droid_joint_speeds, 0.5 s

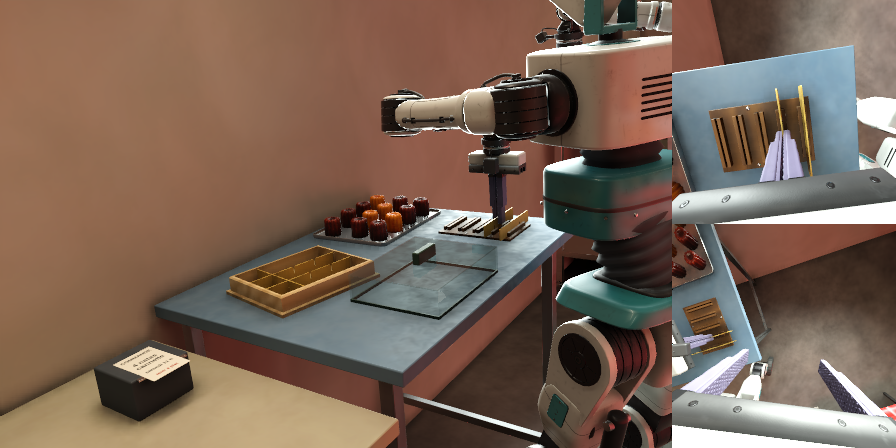R joints 120 54 -101 98 -71 100 -136, 447 -288 256, 0 0 -100, 0 -100 0, 128. L joints 86 11 -97 94 -94 82 20, 409 -12 35, 0 -1 -100, -90 -44 0, 1. Torso joints 384. Base. Camera -806 1012 508, 87 -41 -28, -45 -89 -10

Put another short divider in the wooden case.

[0.00, 0.00, 0.00, 0.00, 0.00, 0.00, 0.00, 0.00, 0.19, 0.28, 0.16, 0.23, 0.20, 0.19, 0.14, 1.00, 0.000, 0.000, 0.000, 0.000]
